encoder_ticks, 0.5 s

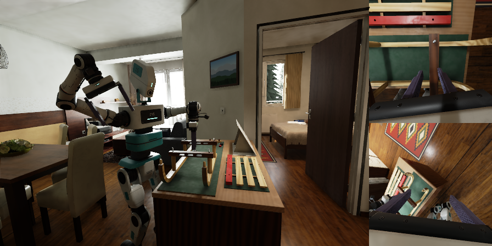R joints -5 115 33 79 -49 101 -129, 408 -436 445, 26 32 -91, -60 -69 -42, 128. L joints 98 9 -89 71 -82 95 -88, 508 12 200, -2 -1 -100, 49 -87 0, 49. Torso joints 386. Base. Camera 1106 -858 504, -60 79 -14, 80 60 -5
1986,3357,2423,2950,1487,3196,578,128,3159,2151,1037,2855,1112,3125,1043,49,386,0,0,2048

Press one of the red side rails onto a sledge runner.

1985,3357,2423,2950,1488,3196,578,128,3148,2212,1042,2780,1129,3125,1151,52,386,0,0,2048
